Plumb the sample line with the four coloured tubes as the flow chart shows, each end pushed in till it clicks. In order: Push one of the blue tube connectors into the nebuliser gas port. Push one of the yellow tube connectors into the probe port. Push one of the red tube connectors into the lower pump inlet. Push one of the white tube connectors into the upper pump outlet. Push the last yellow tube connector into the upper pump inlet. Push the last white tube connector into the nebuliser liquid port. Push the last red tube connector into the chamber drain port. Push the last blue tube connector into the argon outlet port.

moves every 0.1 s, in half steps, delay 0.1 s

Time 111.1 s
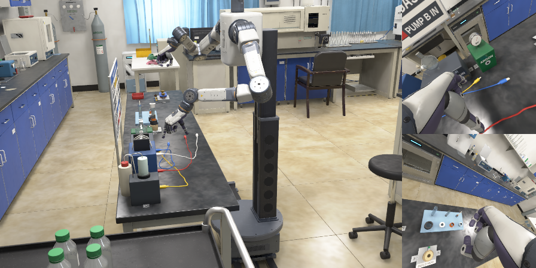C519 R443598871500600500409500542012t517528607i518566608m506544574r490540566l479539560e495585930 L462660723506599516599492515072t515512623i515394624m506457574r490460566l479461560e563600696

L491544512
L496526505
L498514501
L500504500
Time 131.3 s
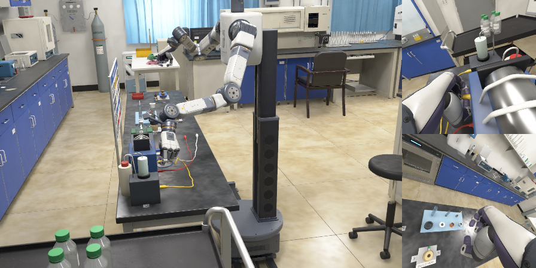C519 R443598871500600500409500542012t517528607i518566608m506544574r490540566l479539560e495585930 L453660632469594487464501593000t510462604i519443608m507455562r490457556l478458551e528608709

L494500502t500502500i500498500
L494500502t501504500i500497499
Lt503507501i499494499m500501503r500501502l500501501
Lt506508502i499494499m500501507r500501504l500500503
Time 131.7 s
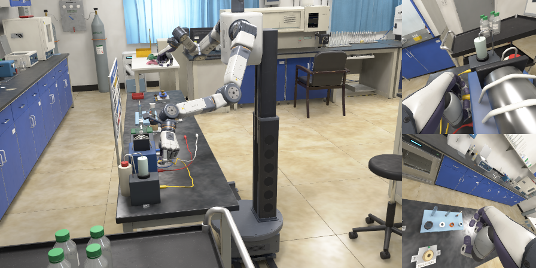C519 R443598871500600500409500542012t517528607i518566608m506544574r490540566l479539560e495585930 L452659632468594488465501594003t510466605i519440608m507455562r490457556l478458551e528608709

Lt506504501i499496500m500502507l500501503
Li500499500m500500506r500501506l501502506
Lt502499500m500500505r500501505
Lr500501505l500500503
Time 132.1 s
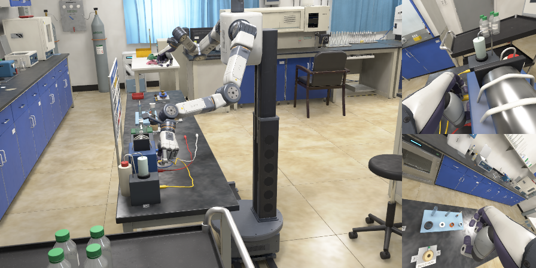C519 R443598871500600500409500542012t517528607i518566608m506544574r490540566l479539560e495585930 L452659632469594488465501594010t516471606i518435608m507457571r490459562l479460556e528608709

L511502502500502500500r500500502l500500502
L531502505500504503500t501500500m500499501r500500501
L540502507
L535500507
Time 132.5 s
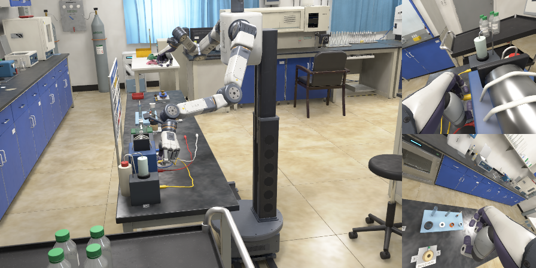C519 R443598871500600500409500542012t517528607i518566608m506544574r490540566l479539560e495585930 L454660632468594488466501594010t517471606i518435608m507457574r490459566l479460559e530609709

L518498504
hold
hold
hold
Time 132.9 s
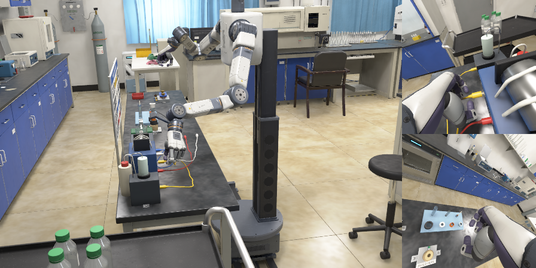C519 R443598871500600500409500542012t517528607i518566608m506544574r490540566l479539560e495585930 L459659633467594488467500594010t518471606i518435608m507456574r490459566l479461559e536611709

hold
L502500499
hold
Lt500495500i500505500
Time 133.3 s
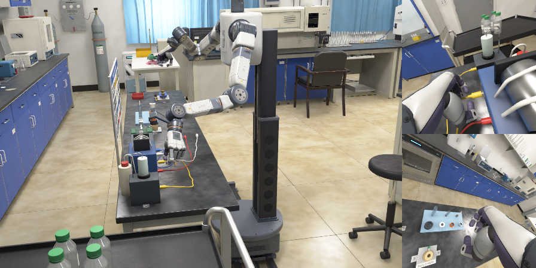C519 R443598871500600500409500542012t517528607i518566608m506544574r490540566l479539560e495585930 L459660633467594488467500594010t518471606i518435608m507456574r490459566l479461559e536610709

hold
Li501505500
Li501505500
Lt500499500i501505500
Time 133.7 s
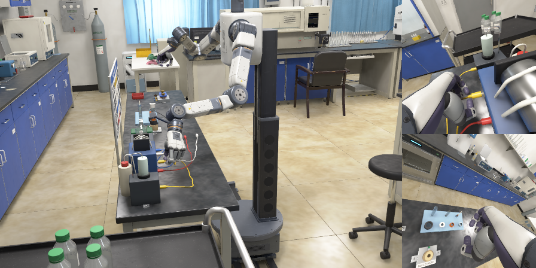C519 R443598871500600500409500542012t517528607i518566608m506544574r490540566l479539560e495585930 L459660633467594488467500594003t518466606i518440608m507456574r490459566l479461559e536610709

Lt500498500i500505500
Lt500497500i500505500
Lt500497500i500505500
Lt500501500i500501500
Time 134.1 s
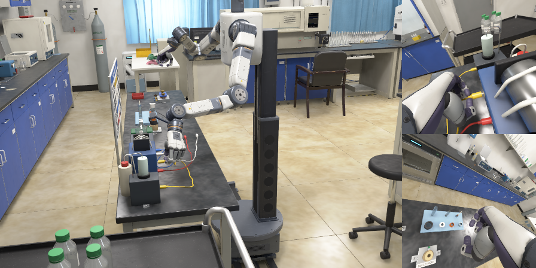C519 R443598871500600500409500542012t517528607i518566608m506544574r490540566l479539560e495585930 L459660633467594488467500594000t517464607i519446608m507456574r490459566l479461559e536610709

Lt501494496i502507495m500500499r500500499l500500499
Lt502486492i503513491m500500497r500500497l500500497
Lt502482490i503516489l501500497
Lt502484491m500500497r500500497
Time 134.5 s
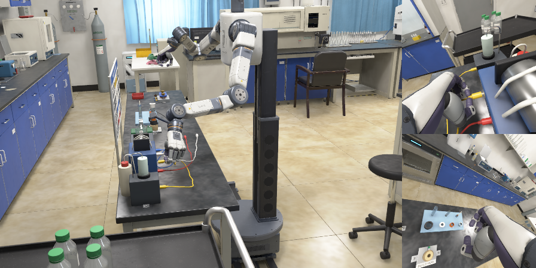C519 R443598871500600500409500542012t517528607i518566608m506544574r490540566l479539560e495585930 L459660633467594488467500594000t518463606i519448607m507456572r490459564l478460557e536610709

L494500499500496500500m500500497r500500497l501499498
L490500500500492500500t502484491m500500497l500500498
L484498499498488501500m500500497r500500497l500500498
L479496498498486501500m500500497l500500498
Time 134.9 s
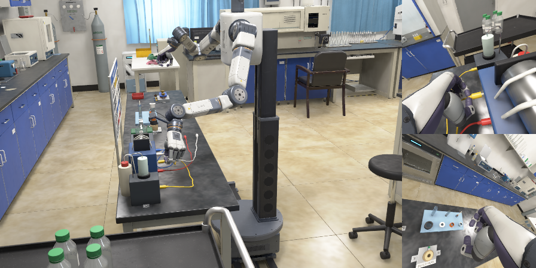C519 R443598871500600500409500541012t517528607i518566608m506544574r490540566l479539560e495585930 L459660633468594487464500593000t517462605i519448607m507456569r490460561l479460555e535610709

L474498499500486500500m500500497r500499497l500499498
L470496500500484500500
L466496501498482501500i503516490m500500497l500499498
L463494500498482501500m500499498r499499499
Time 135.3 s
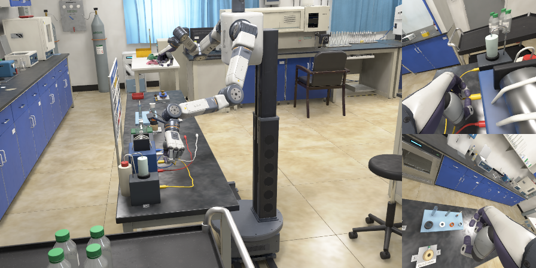C519 R444598870500600500409500541012t517528607i518566608m506544574r490540566l479539560e495585930 L458659632470594483454501589000t514461606i519448607m507456565r490459557l479459552e528609710

L461496501500488503500
hold
Lt507484490r500499499l500499500
hold
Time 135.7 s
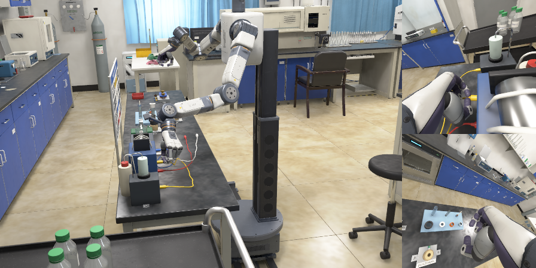C519 R444598871500600500409500541012t517528607i518566608m506544574r490540566l479539560e495585930 L457659632471594481447501585000t513461606i519447607m507455563r490458557l478459551e524608711

hold
L480498500500514500500
L488500501500524500500
L498502501498530501500
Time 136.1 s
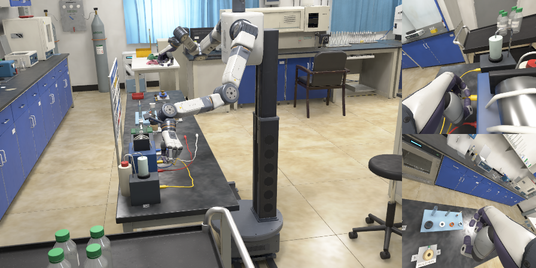C519 R444598871500600500409500541012t517528607i518566608m506544574r490540566l479539560e495585930 L457659632471594482448501585000t513461606i519447608m507455563r490457556l478458551e525608711

L505502504498526501500
L505502504500516500500
L504502505
hold
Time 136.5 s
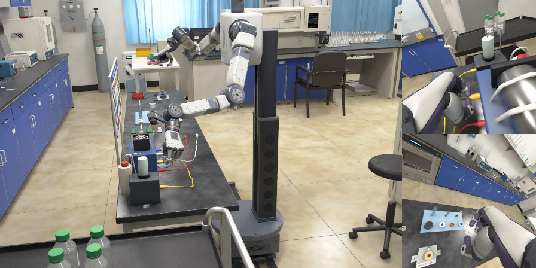C519 R443598871500600500409500542012t517528607i518566608m506544574r490540566l479539560e495585930 L457659633468594486462501593000t515461606i519448608m507455563r490457556l478458551e533610710

hold
L501498502t505483489i504517489 B500500500
hold
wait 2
L501500502t505484489i504515489
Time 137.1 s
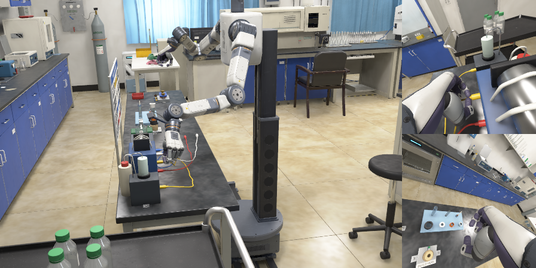C519 R443598871500600500409500542012t517528607i518566608m506544574r490540566l479539560e495585930 L457659633468594486463501593000t515462607i519448608m507455563r490457556l478458551e533610710

L502502503t504492494i502506494m500501503r500501502l501502502
Lt503504499i499493499m500501504r500502507l501503504
Lt502510500i498486500m499499508r500502508l501502507
L501500502t501511501i497486501m499500506r500501506l500501506
Li498492501m500500506r500500504
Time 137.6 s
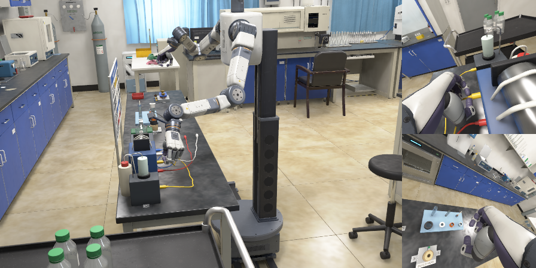C519 R443598871500600500409500542012t517528607i518566608m506544574r490540566l479539560e495585930 L457659633468594486463501593006t517468606i519438607m506455570r490460563l479461557e533610710

Lt500502500i499498500m500501504l500500502
hold
hold
hold
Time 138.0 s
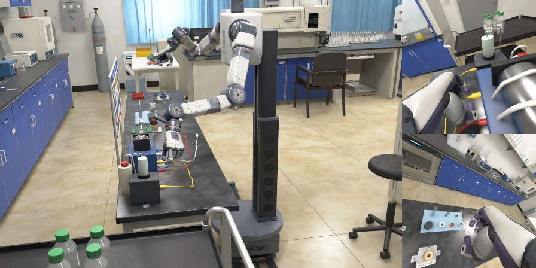C519 R443598871500600500409500542012t517528607i518566608m506544574r490540566l479539560e495585930 L457660633468594486463501593012t517472607i517433608m506456574r490460566l478461560e533610710

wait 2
L506494501
L517482502
L533466508500502500500
L547454520500506500500
L551452542500514500500
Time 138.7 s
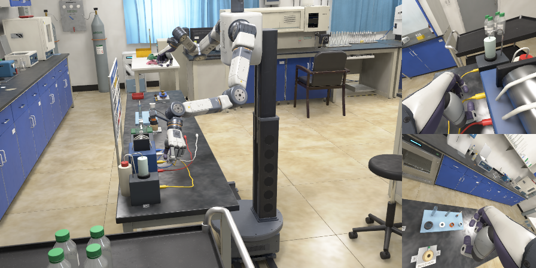C519 R443598871500600500409500542012t517528607i518566608m506544574r490540566l479539560e495585930 L460657634468594486463501593012t517472607i517433608m506456574r490460566l478461560e537611710

L546462575500526500500
L539476606500540500500e609518526
L529490626500548500500e611512529
L523496635502550499500e607504527
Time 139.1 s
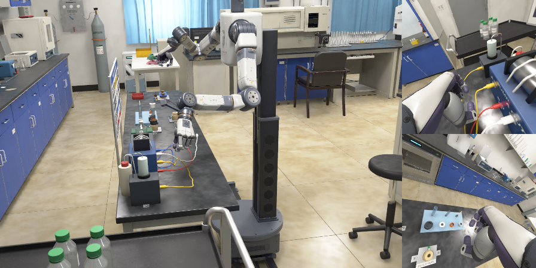C519 R443598871500600500409500542012t517528607i518566608m506544574r490540566l479539560e495585930 L469649646466594491477501597012t517472607i517433608m506456574r490460566l478461560e554615713

L521498639503552500500e597498527
L521498639503552500500e593492525
L520500637501552502500e588486522
L520500637500552500500e579480516
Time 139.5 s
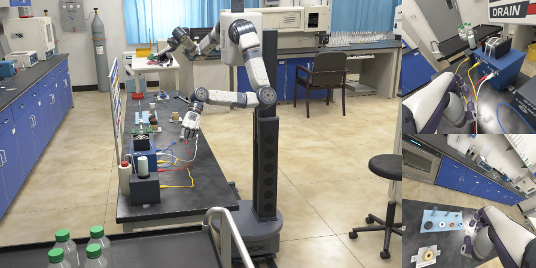C519 R443598871500600500409500542012t517528607i518566608m506544574r490540566l479539560e495585930 L474648675465594504514501599012t517472607i517433608m506456574r490460566l478461560e577614719

L520500637500552500500e571476512
L518498638502552499500e564474505
L517500637503552500500e556472501
L519498636503552500500e548472497
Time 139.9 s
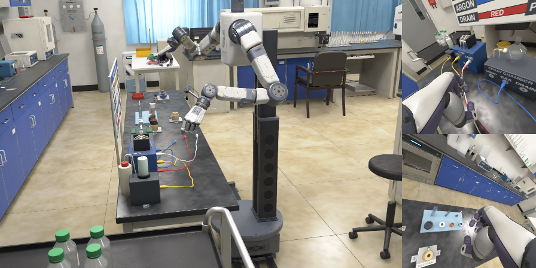C519 R443598871500600500409500542012t517528607i518566608m506544574r490540566l479539560e495585930 L478648698468594513542501591012t517472607i517433608m506456574r490460566l478461560e587611721

L520498637501552502500e539474496
L520498637500550500500e528478491
L519498636500550500500
L519498636502552499500
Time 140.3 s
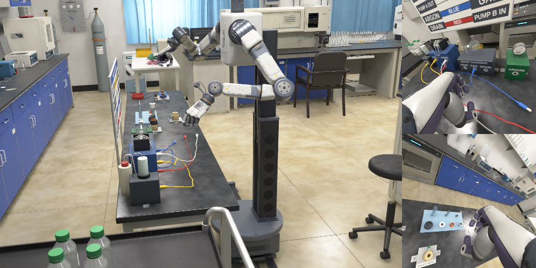C519 R443598871500600500409500542012t517528607i518566608m506544574r490540566l479539560e495585930 L482647724474594523569501572012t517472607i517433608m506456574r490460566l478461560e594606720

L518500638502552499500
L519506636503552500500
L517524630501550502500
L515548614500550500500
